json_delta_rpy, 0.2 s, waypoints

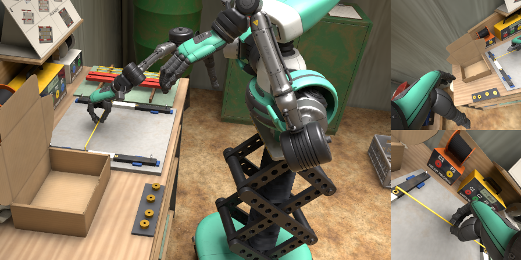R 633 -95 913, 6 -8 -99, 96 -27 8, 1, tips 15 39 124, 24 55 125, 7 55 126, -10 41 62, -21 40 56. L 413 323 1268, 0 0 -100, -100 0 0, 96, tips 15 12 123, 21 -106 124, 4 -106 125, -13 -107 122, -28 -104 102. Base. Camera 589 1151 1701, -20 -81 -55, -98 18 9

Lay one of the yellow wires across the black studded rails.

{"right": {"position": {"x": 0.2, "y": 0.1, "z": -2.4}, "grip": 0.00, "thumb": {"thumb_x": 0.9, "thumb_y": 3.6, "thumb_z": -1.2}, "index": {"index_x": -1.1, "index_y": -2.6, "index_z": -0.7}, "middle": {"middle_x": -0.2, "middle_y": -1.6, "middle_z": -0.7}, "ring": {"ring_x": -0.1, "ring_y": 0.0, "ring_z": 0.3}, "little": {"little_x": 0.1, "little_y": -0.4, "little_z": 0.3}}, "left": {"position": {"x": -0.2, "y": 0.0, "z": 0.1}}, "base": {"forward": 0.1, "left": -0.1, "turn_left": 0.0}}
